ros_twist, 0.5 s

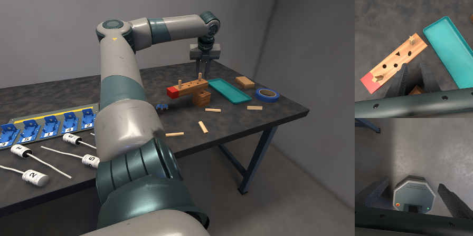R 516 79 987, 0 0 -100, 0 -100 0, 128. L 439 799 954, 14 35 -92, 95 -32 2, 33. Camera 81 86 1271, 24 76 -60, 95 -31 0

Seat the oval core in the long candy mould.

right_twist: {linear: {x: 0.000, y: 0.000, z: 0.000}, angular: {x: 0.00, y: 0.00, z: 0.00}}
right_gripper: {position: 0.128}
left_twist: {linear: {x: -0.071, y: -0.174, z: -0.013}, angular: {x: -0.67, y: 0.15, z: 0.13}}
left_gripper: {position: 0.033}
